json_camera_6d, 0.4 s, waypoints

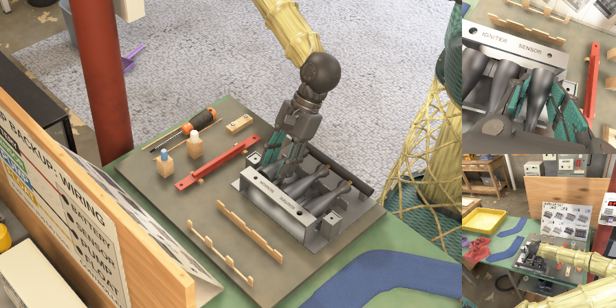R 105 24 1412, -36 84 40, -68 -53 51, 41. Camera 1108, 1 -70 -72
{"arm": {"position": [0.105, 0.024, 1.412], "rotation": [-0.638, 0.086, -0.765, -0.680, -0.528, 0.508], "gripper": 0.041}}

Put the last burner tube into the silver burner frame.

{"arm": {"position": [0.107, 0.031, 1.419], "rotation": [-0.642, 0.083, -0.762, -0.675, -0.532, 0.511], "gripper": 0.028}}
